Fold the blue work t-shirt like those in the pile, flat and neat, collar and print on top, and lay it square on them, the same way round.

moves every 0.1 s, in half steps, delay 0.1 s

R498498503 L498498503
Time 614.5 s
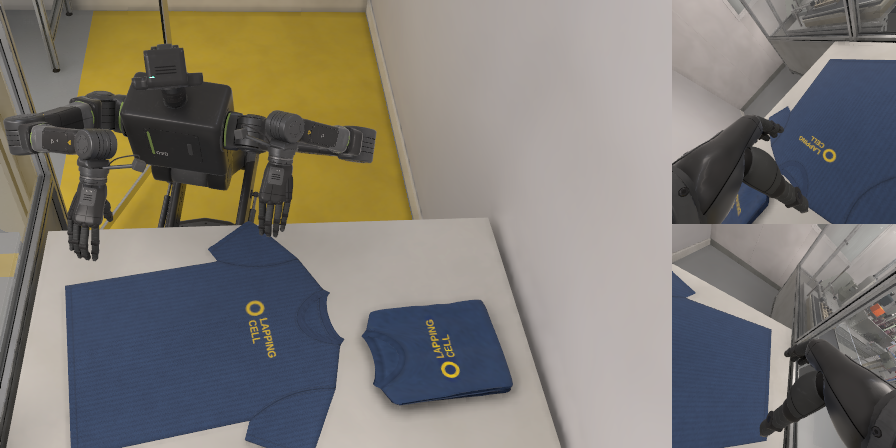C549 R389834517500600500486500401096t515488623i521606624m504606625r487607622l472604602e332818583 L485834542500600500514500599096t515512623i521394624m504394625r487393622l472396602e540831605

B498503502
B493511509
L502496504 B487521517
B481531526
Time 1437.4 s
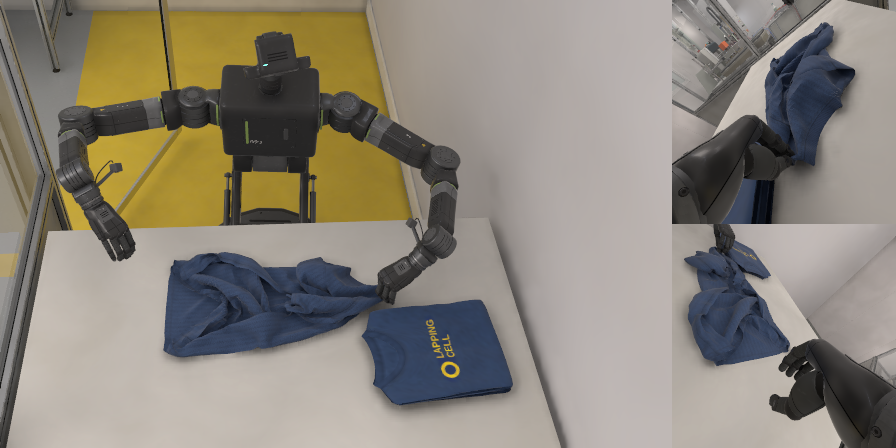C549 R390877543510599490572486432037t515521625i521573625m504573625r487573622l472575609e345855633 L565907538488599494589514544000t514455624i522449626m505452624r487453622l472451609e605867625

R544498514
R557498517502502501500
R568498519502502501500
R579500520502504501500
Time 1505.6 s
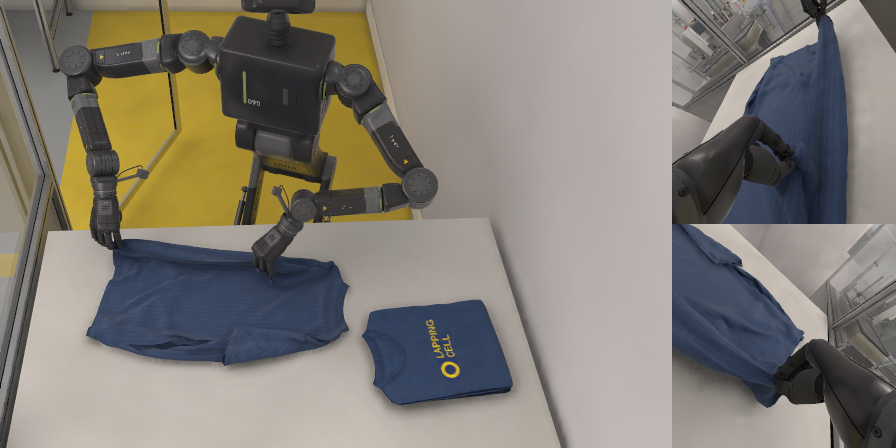C549 R380894562500600493514493401000t515542625i523552626m502552626r487547621l473549610e348823658 L482899552499600499582501558000t516464625i522449626m507449626r488453622l472451609e581837573

R492508539503506500500 L499496519500500503500
R493514540503506500500 L497496518
R493518540503506500500 L500498517
R495520538503506500500 L498498516
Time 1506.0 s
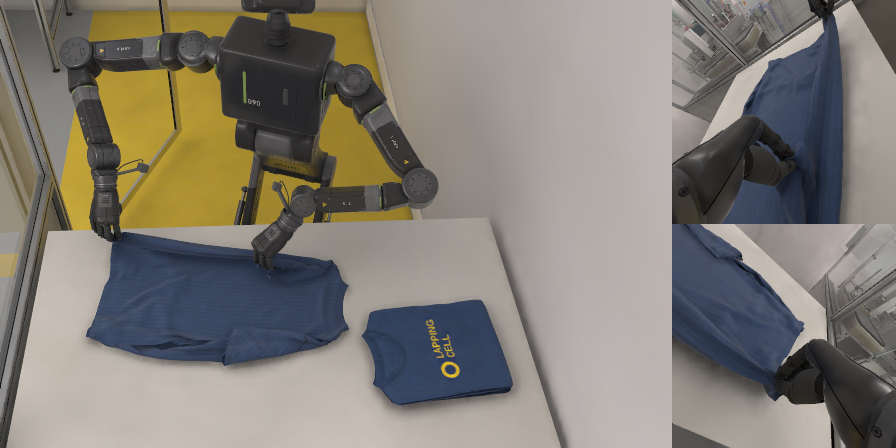C549 R378896570500600494510494401000t515542624i523552626m502552626r487547621l473549610e348820664 L482898556498600499582502558000t516464625i522449626m507449626r488453622l472451609e581838574

R497522535502506501500 L499496514
R499520529502504501500 L498496513
R499516522502502501500 L500496510
R499510514503502500500 L501498506e498494496
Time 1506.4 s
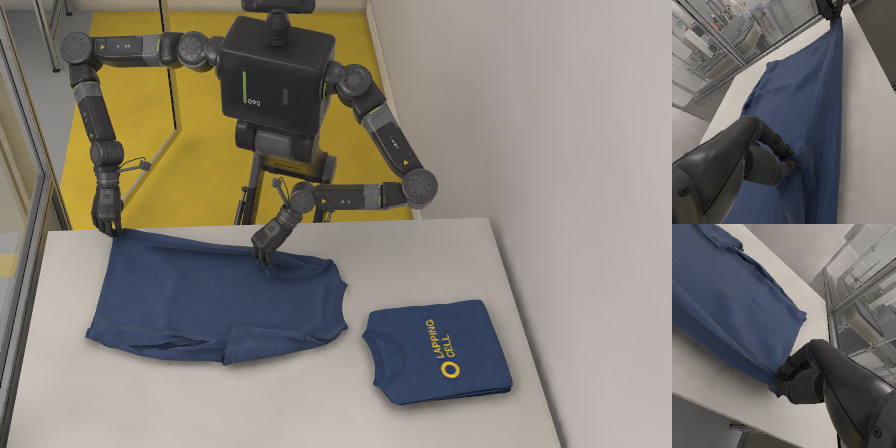C549 R377900577500600496506496400000t514542624i523553626m502552626r487547621l473549610e348819668 L481898559498600499582502558000t516464625i522449626m507449626r488453622l472451609e581839574

R500506507
hold
L502500501
hold
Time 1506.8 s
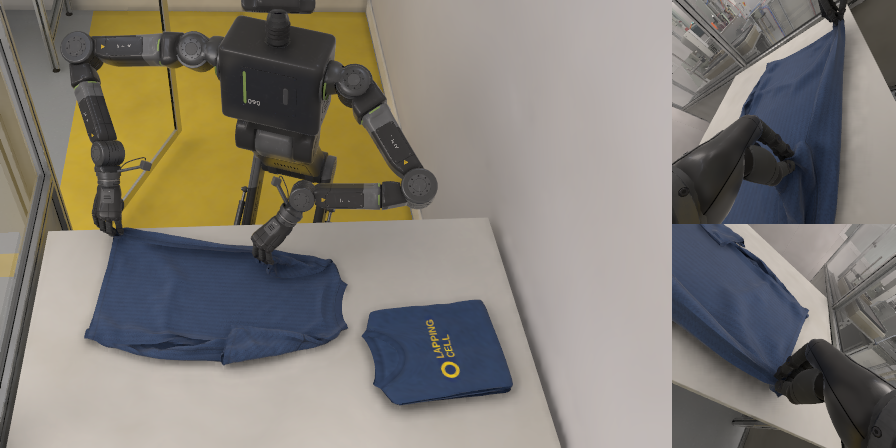C549 R377902579500600497505497400000t514542624i523553626m502552626r487547621l473549610e348819669 L481898560498600499582502558000t516464625i522449626m507449626r488453622l472451609e581839574

hold
hold
hold
R501498498
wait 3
L498498506
L492500514
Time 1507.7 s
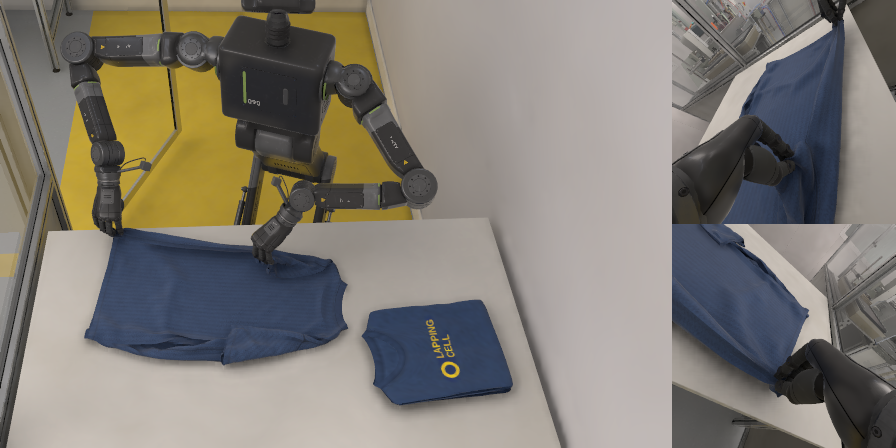C549 R377902579500600497505497400000t514542624i523553626m502552626r487547621l473549610e348819668 L481898560498600499582502558000t516464625i522449626m507449626r488453622l472451609e581839574

L485504524498500499500
L483508527
L484510528
L490516525
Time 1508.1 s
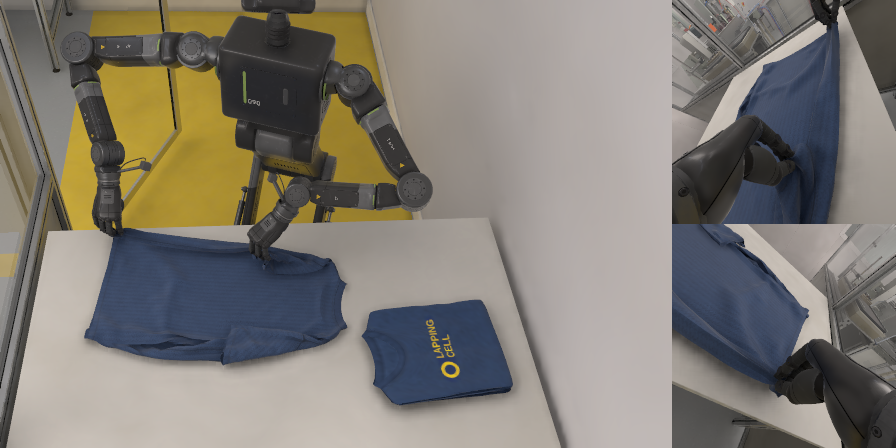C549 R377902579500600497505497400000t514542624i523553626m502552626r487547621l473549610e348819668 L478899564499600498582502558000t516464625i522449626m507449626r488453622l472451609e578841573

L494524523
L497530518
L498528513
L500522507
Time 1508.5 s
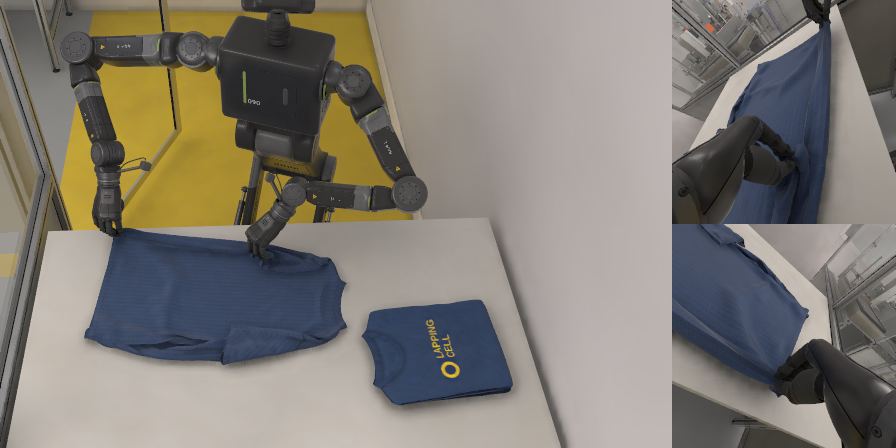C549 R377902579500600497505497400000t514542624i523553626m502552626r487547621l473549610e348819668 L477904568499600499582502558000t516464625i522449626m507449626r488453622l472451609e576846574

L500512503
L502504501
hold
hold
hold
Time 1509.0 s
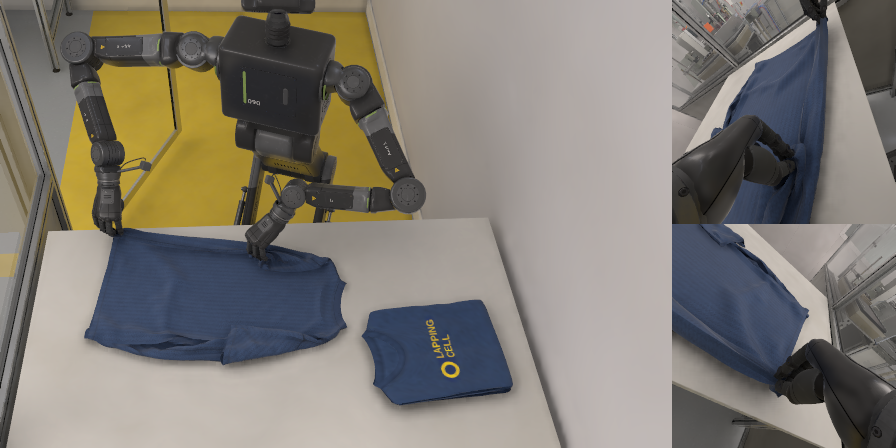C549 R377902579500600497505497400000t514542624i523553626m502552626r487547621l473549610e348819668 L476906569499600499582502558000t516464625i522449626m507449626r488453622l472451609e575848575

hold
L504500498
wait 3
Lt503468485i497518491m497510494r499498500l500498500
Lt501485493i499505497m497500497r499493500l498491501
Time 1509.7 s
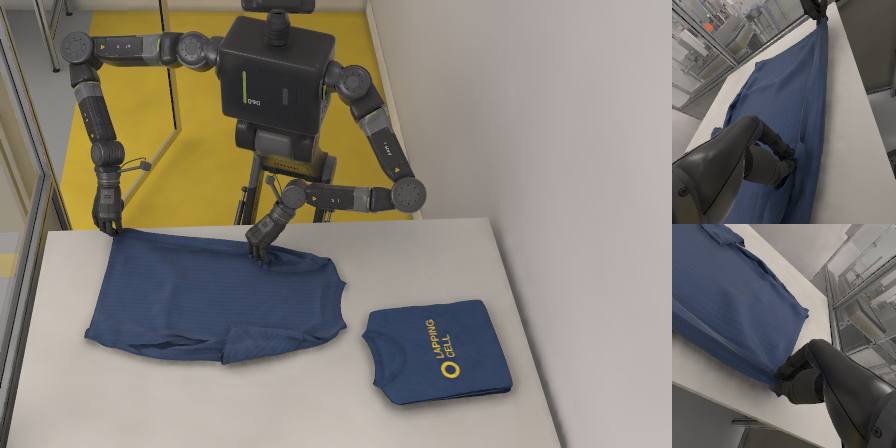C549 R377902579500600497505497400000t514542624i523553626m502552626r487547621l473549610e348819668 L477907569499600499582502558000t516464625i522449626m507449626r488453622l472451609e576848576

Lt500504499i499489500m498487499r499480502l499482501
Lt500512500i499485500r500485500
Lt500514501i499483500m500485500r501492499l501491499
Lt500509501i500490500m500492500r501494499l501494499
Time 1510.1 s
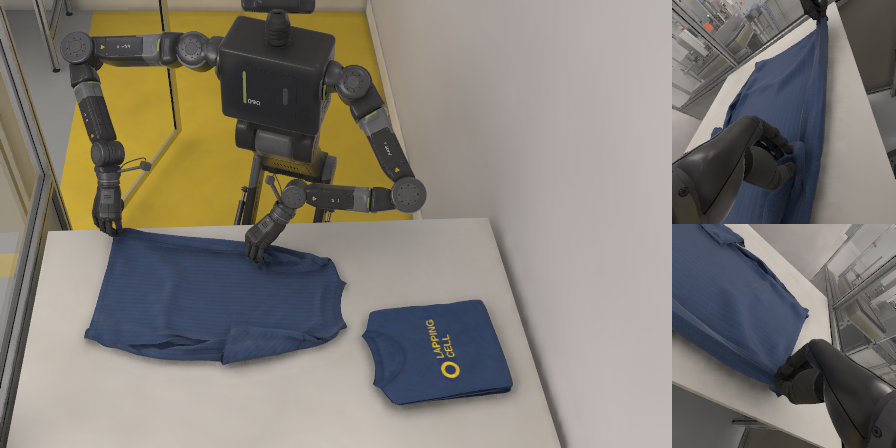C549 R377902579500600497505497400000t514542624i523553626m502552626r487547621l473549610e348819668 L477907569499600499582502558017t515470624i521437626m504437625r487436622l472434610e576848576

Li500497499m500496500
Li500501500
Lt500499500r500499500
hold
hold
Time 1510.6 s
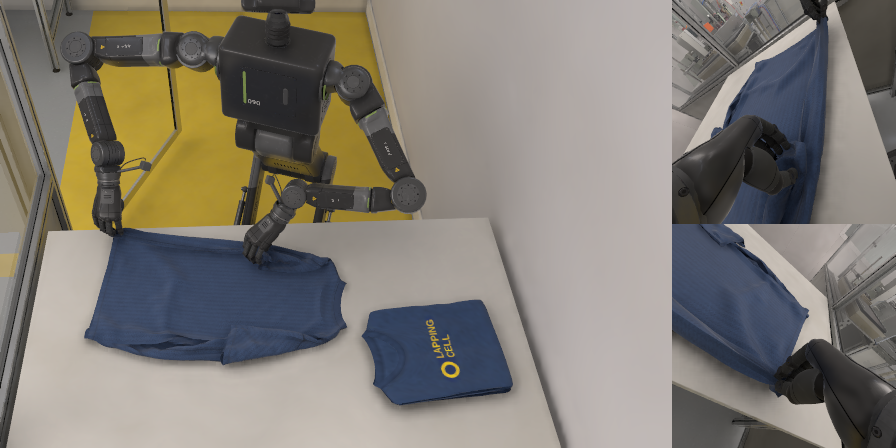C549 R377902579500600497505497400000t514542624i523553626m502552626r487547621l473549610e348819668 L477907569499600499582502558028t515474624i521432626m504431625r488431622l472430609e576848576

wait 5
L501490498
L501482498
L501470498
L504462498
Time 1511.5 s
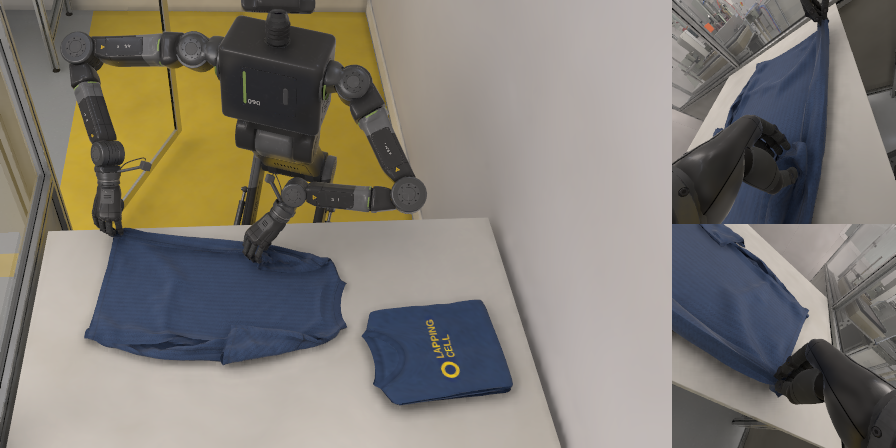C549 R377902579500600497505497400000t514542624i523553626m502552626r487547621l473549610e348819668 L476904569499600499582502558028t515474624i521432626m504431625r488431622l472430609e576847575

L505456496
L505456494e503472485
L508466489
L512476484
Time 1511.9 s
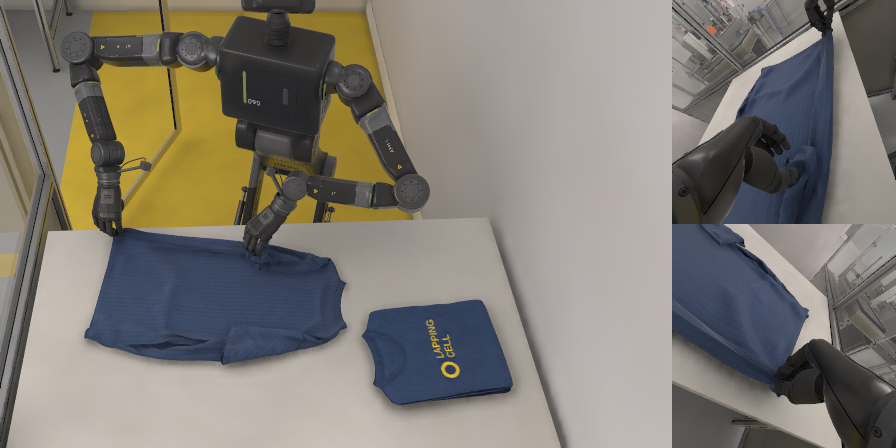C549 R377902579500600497505497400000t514542624i523553626m502552626r487547621l473549610e348819668 L477896568498600498582502558028t515474624i521432626m504431625r488431622l472430609e577843573

L518482476
L522482466
L529486457
L533488447
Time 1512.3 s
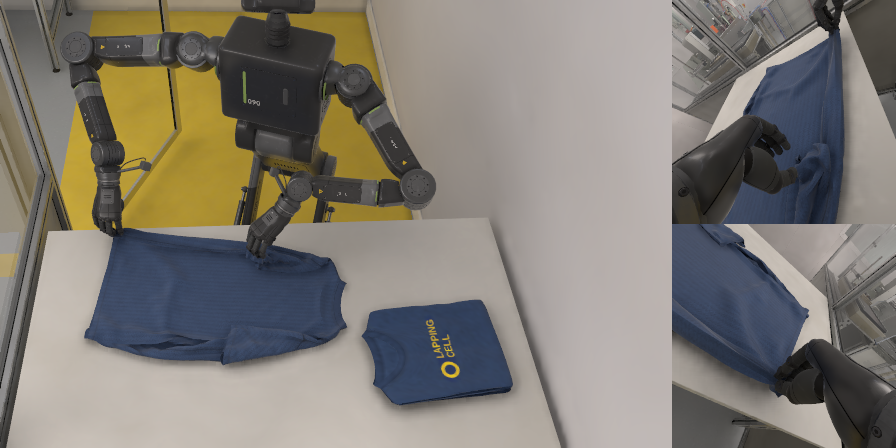C549 R377902579500600497505497400000t514542624i523553626m502552626r487547621l473549610e348819668 L480893563499600499582502558028t515474624i521432626m504431625r488431622l472430609e580838573

L538490441
L541490436
L541492436
L538496441
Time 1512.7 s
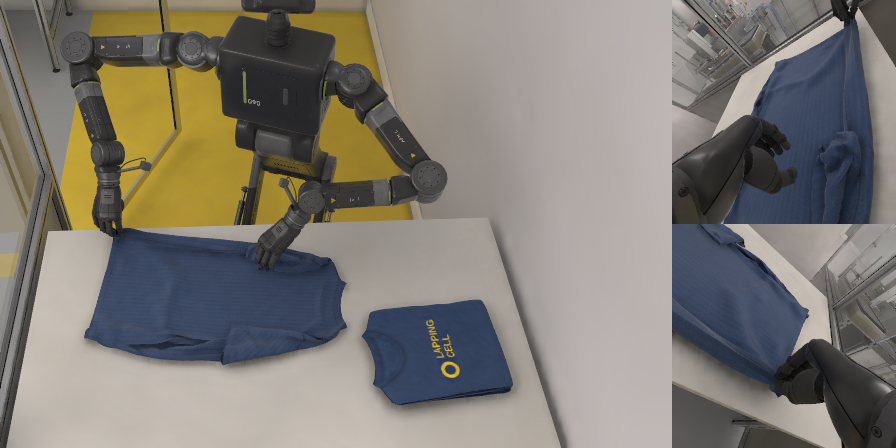C549 R377902578500600497505497400000t514542624i523553626m502552626r487547621l473549610e348819669 L488891551499600499582502558028t515474624i521432626m504431625r488431622l472430609e586833574

L528498454
L521498468
L512498484
hold
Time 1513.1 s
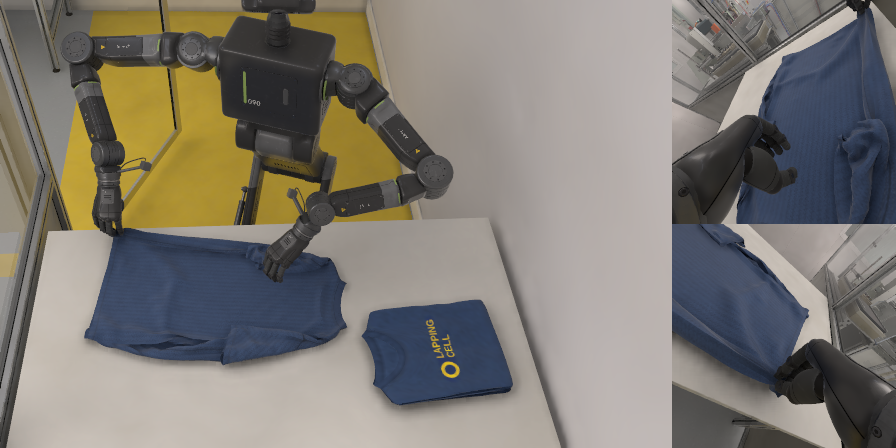C549 R377902578500600497505497400000t514542624i523553626m502552626r487547621l473549610e348819669 L493891542499600499582502558028t515474624i521432626m504431625r488431622l472430609e589829575

hold
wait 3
L499500502
hold
hold
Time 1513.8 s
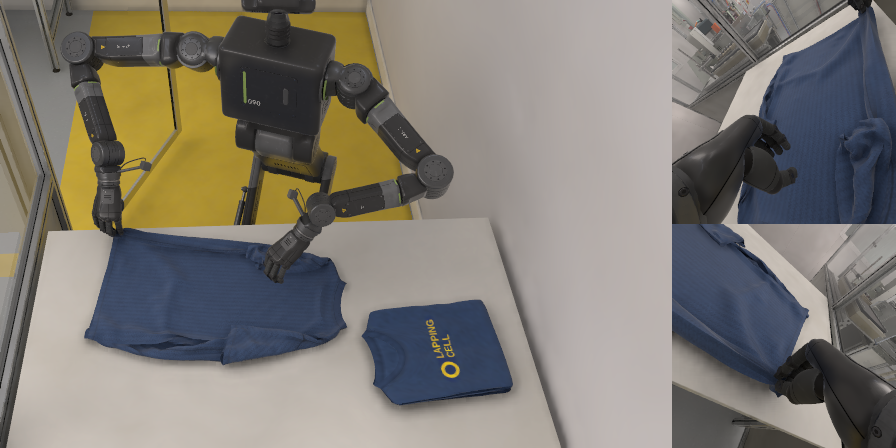C549 R377902578500600497505497400000t514542624i523553626m502552626r487547621l473549610e348819668 L493891542499600499582502558028t515474624i521432626m504431625r488431622l472430609e589829576

hold
L499500504500504500500t500501500i500499500m500499500r500499500l500499500
L494504508502508501500
L491508513500514503500l500499500
L485510517499518502500
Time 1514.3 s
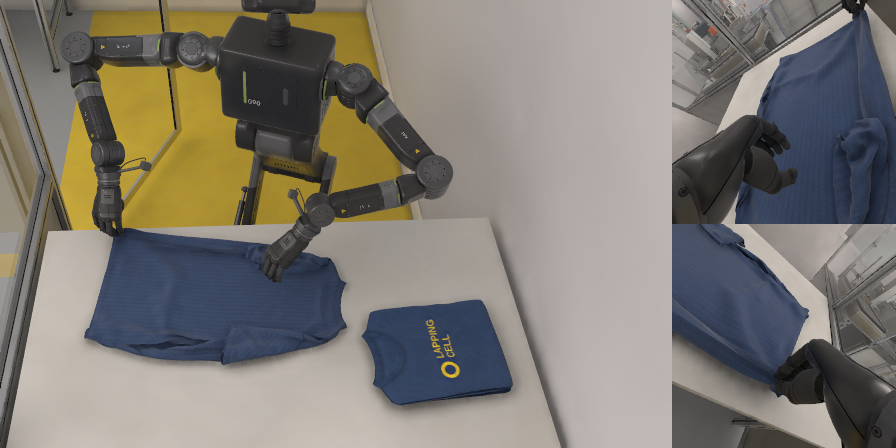C549 R377902578500600497505497400000t514542624i523553626m502552626r487547621l473549610e348819668 L492891543498600499584502555029t515475624i521431626m504430625r488430622l472429609e589829575

L482514522499522502500
L479516522500524503500
L480516525499524504500e487500491
L478516524499524504500
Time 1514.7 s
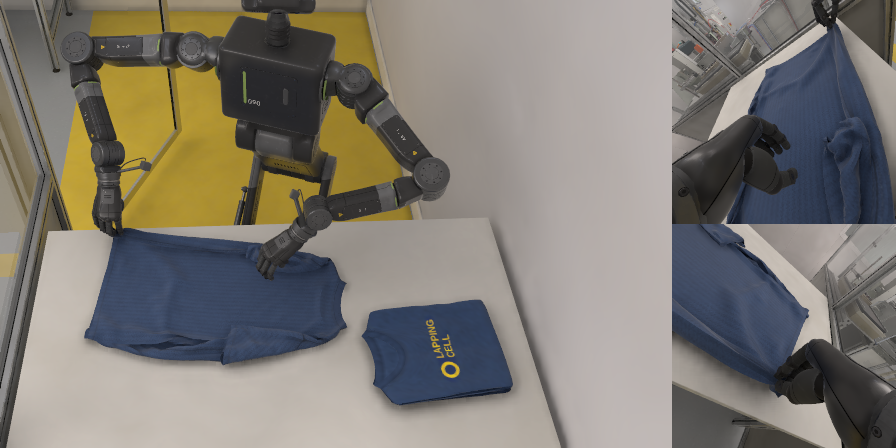C549 R377902578500600497505497400000t514542624i523553626m502552626r487547621l473549610e348819668 L488895547497600499591504541029t515475624i521431626m504430625r488430622l472429609e587830574

L478516526499526504500
L478516526499526504500
L478516526498526503500
L478516524499526502500
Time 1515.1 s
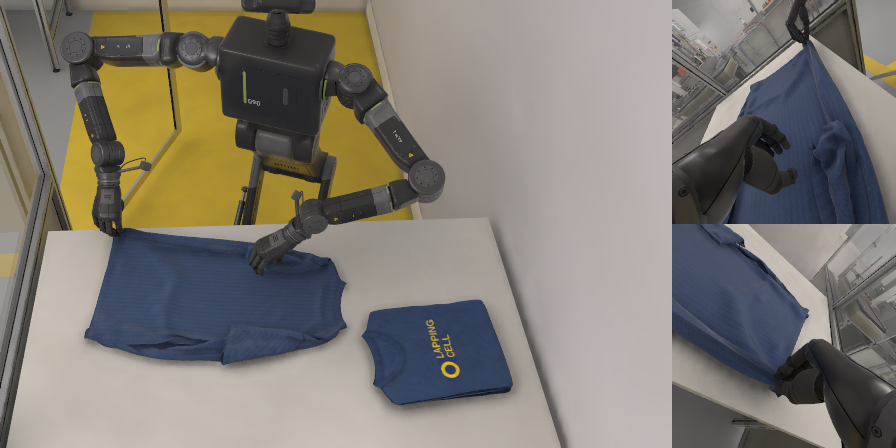C549 R377902578500600497505497400000t514542624i523553626m502552626r487547621l473549610e348819668 L483898552493600499597507524029t515475624i521431626m504430625r488430622l472429609e584830572

L479514522500524503500
L483512520500520503500
L489510515500514503500
L492506511499510502500
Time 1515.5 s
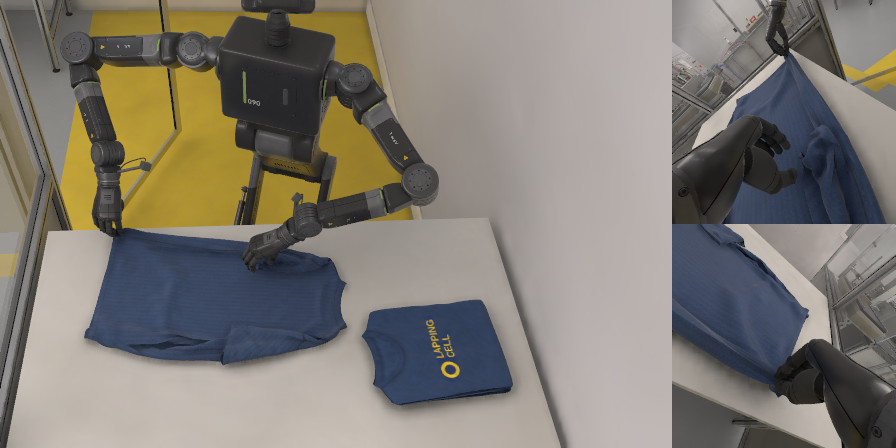C549 R377902578500600497505497400000t514542624i523553626m502552626r487547621l473549610e348819668 L479901557492600500599508509029t515475624i521431626m504430625r488430622l472429609e581831570

L496504505499506502500
L500502503
hold
L502498501
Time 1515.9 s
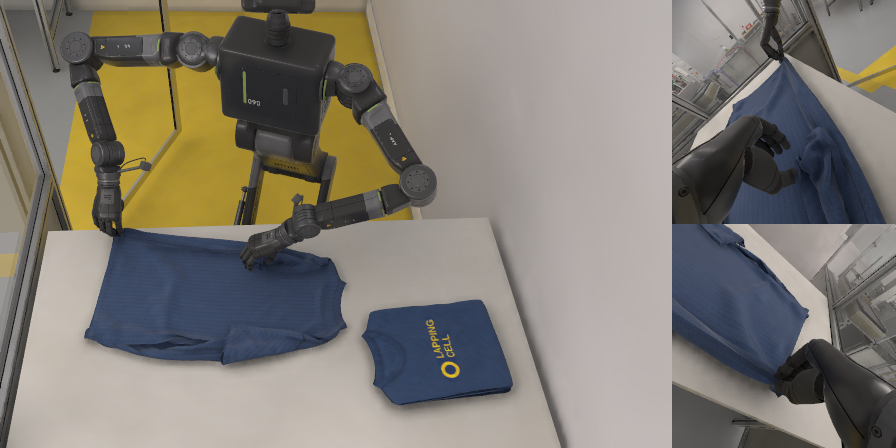C549 R377902578500600497505497400000t514542624i523553626m502552626r487547621l473549610e348819668 L478902558491600500599509505029t515475624i521431626m504430625r488430622l472429609e579832569

hold
L503500500
L503506500
L503512500
L501518498
L501520498
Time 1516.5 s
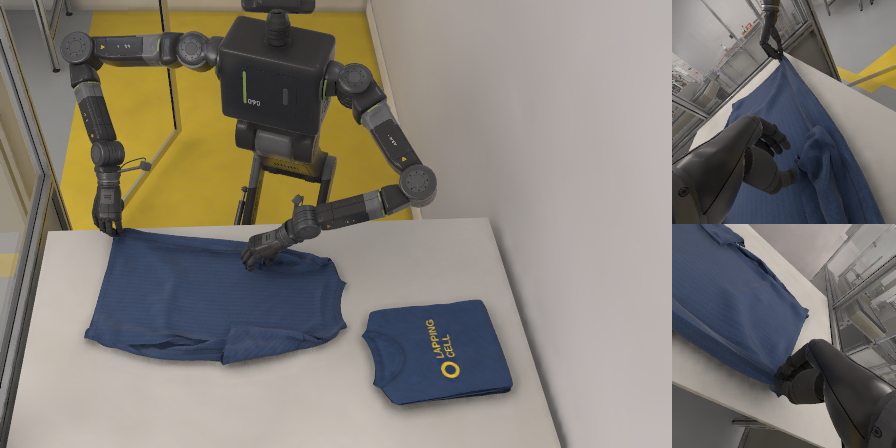C549 R377902578500600497505497400000t514542624i523553626m502552626r487547621l473549610e348819668 L478903558491600500599509506029t515475624i521431626m504430625r488430622l472429609e579832570

L501520498
L502518497
L502516497
L501510498
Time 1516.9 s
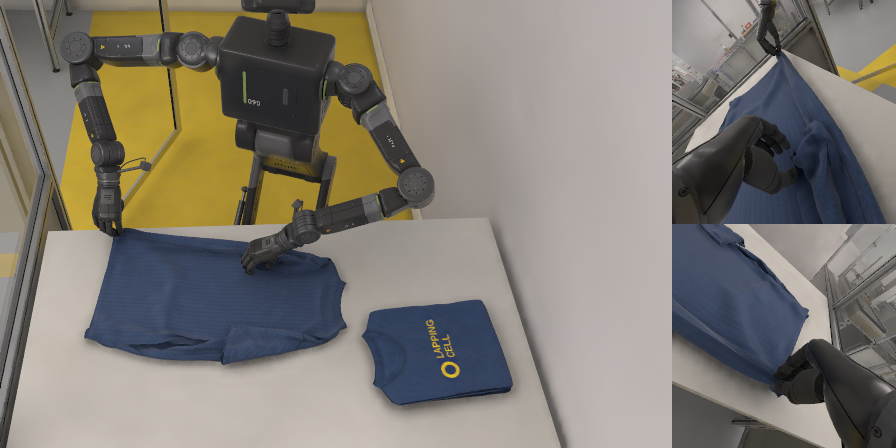C549 R377902578500600497505497400000t514542624i523553626m502552626r487547621l473549610e348819668 L478907557491600500599509506029t515475624i521431626m504430625r488430622l472429609e578834570

hold
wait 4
L503498500
hold
L503498500
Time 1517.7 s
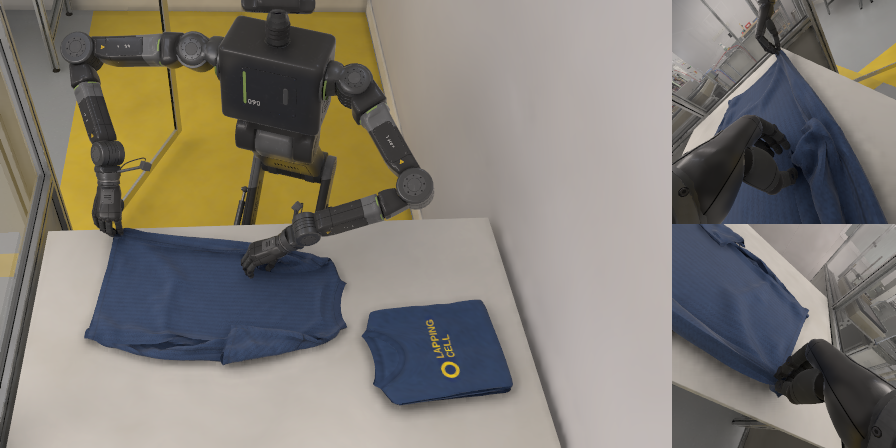C549 R377902578500600497505497400000t514542624i523553626m502552626r487547621l473549610e348819668 L478909557491600500599509506029t515475624i521431626m504430625r488430622l472429609e578835570

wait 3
L502500501
L502502501
L502506501
L500506500
L500506500
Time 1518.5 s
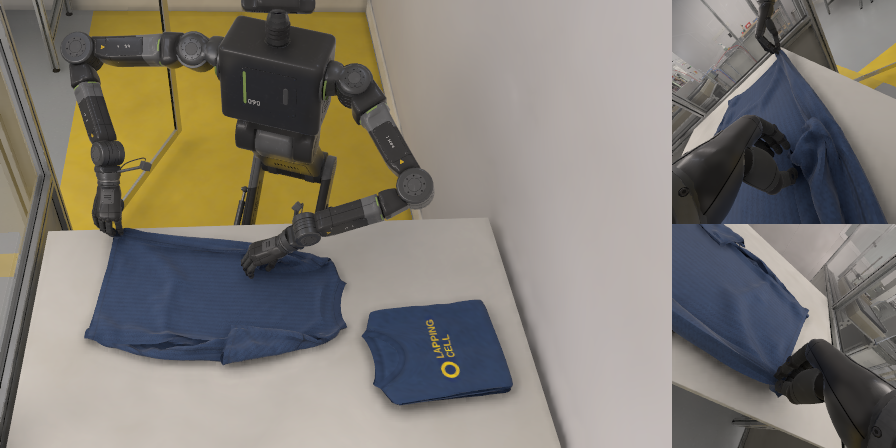C549 R377902578500600497505497400000t514542624i523553626m502552626r487547621l473549610e348819668 L479909557491600500599509506029t515475624i521431626m504430625r488430622l472429609e578835570

L500506500
L502506501
L502506501
L502508501
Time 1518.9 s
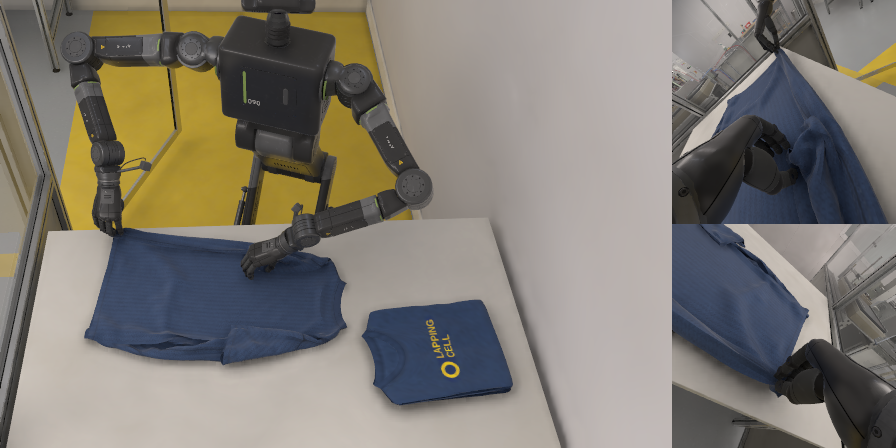C549 R377902579500600497505497400000t514542624i523553626m502552626r487547621l473549610e348819668 L478910557491600499599509506030t515476624i521431626m504430625r488430622l472429609e577835570

L502506501
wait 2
Lt500495500i500506500m500505500r500506500l500505500
hold
L502504501i500506500m500505500r500506500l500505500
Lt500496500i500506500m500505500r500506500l500505500
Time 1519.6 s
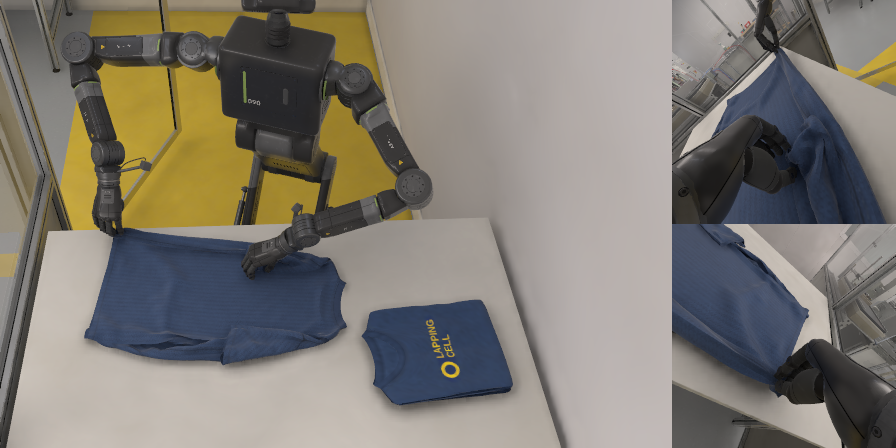C549 R377902579500600497505497400000t514542624i523553626m502552626r487547621l473549610e348819668 L478910557492600499599508506023t515473624i521435626m504434625r488435622l472432609e577836570

Lt500496500i500506500m500505500r500506500l500505500
Li500507499m500505500r500506500l500505500
Lt500496500i500507499m500505500r500506500l500505500
L503506500t501495500i500506500m500505500r500506500l500505500
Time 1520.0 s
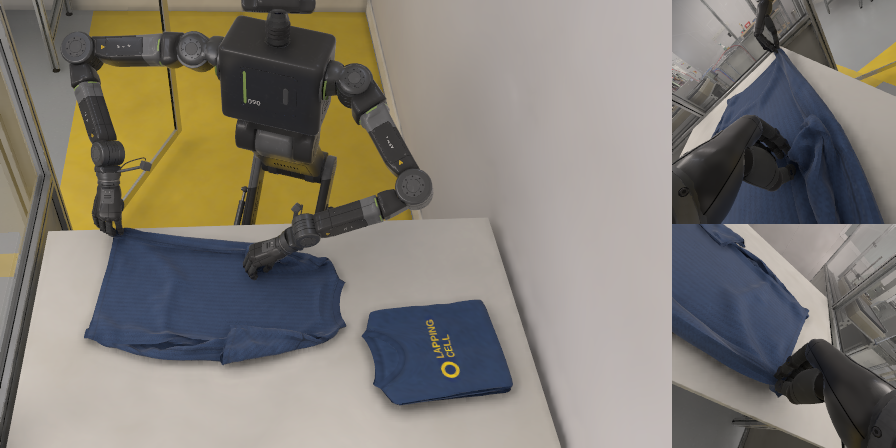C549 R377902579500600497505497400000t514542624i523553626m502552626r487547621l473549610e348819668 L478911557491600499599509506013t514469624i521442626m504440625r488442622l472438609e577836570

Li500505500m500505500r500506500l500505500
L502504501t500495500i500506499m500505500r500506499l500505500
Lt500495500i500506499m500505500r500506499l500505500
Lt500494500m500506500l500505500
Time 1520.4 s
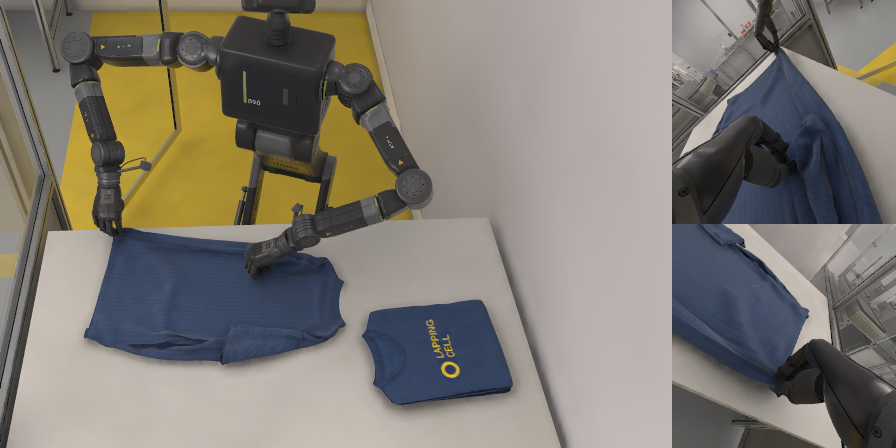C549 R377902579500600497505497400000t514542624i523553626m502552626r487547621l473549610e348819668 L478911557491600499599509506003t515465624i521449626m504446626r487449622l472445609e577836570

L502506501t500493500m500506500r500502500l500505500
Lt502485495i499508497m500504498
L503506500t503471488i498515493m501507496
Lt505462481i497521490m501509495
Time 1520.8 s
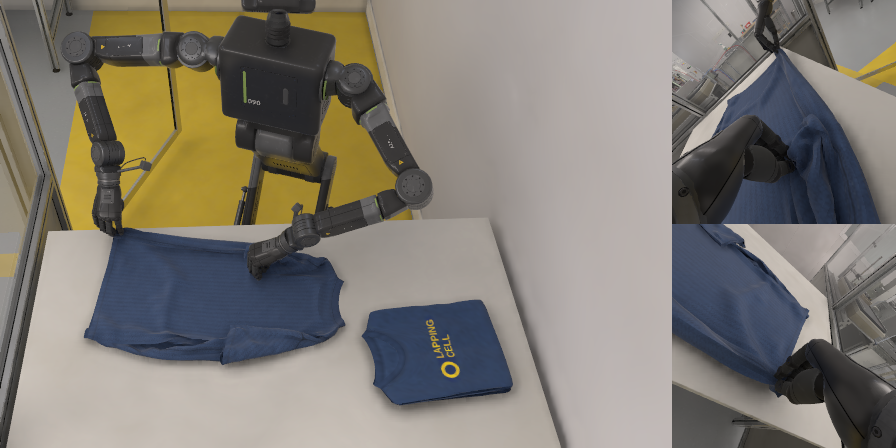C549 R377902579500600497505497400000t514542624i523553626m502552626r487547621l473549610e348819668 L478910557491600499599509506000t514463626i522451625m504453625r487453621l472451609e577836570

Lm501508496
hold
hold
L502504501
hold
hold
L502506501
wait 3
